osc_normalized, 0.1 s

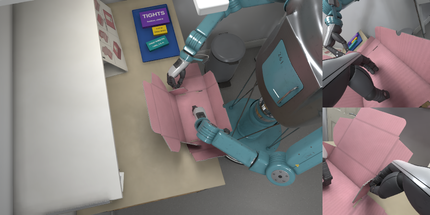R 489 -132 73, 2 39 -92, 97 23 12, 0, tips 14 42 123, 21 50 125, 4 49 124. L 424 36 17, 0 -1 -100, 1 100 -1, 61, tips 15 -9 124, 21 -84 125, 4 -85 125. Base. Camera 641 353 1135, -5 -35 -94, -98 21 -2

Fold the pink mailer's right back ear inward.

[0.013, 0.056, 0.001, -0.031, -0.039, 0.009, 1.00, 0.006, 0.035, -0.025, -0.002, -0.028, -0.020, 0.001, -0.014, -0.006, 0.000, 0.000, 0.000, 0.000, 0.000, 0.000, 0.04, 0.000, 0.000, 0.000, 0.000, 0.000, 0.000, 0.000, 0.000, 0.000, 0.000, 0.000, 0.000]
